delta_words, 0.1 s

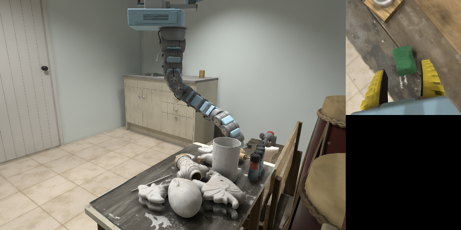R 427 646 1158, 28 94 18, 52 0 -85, 78. Base. Camera 1150, 0 26 97, 100 -2 0

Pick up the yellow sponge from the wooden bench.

R right 9 down 28 away 2 tipaway 0 close 1 B500500500
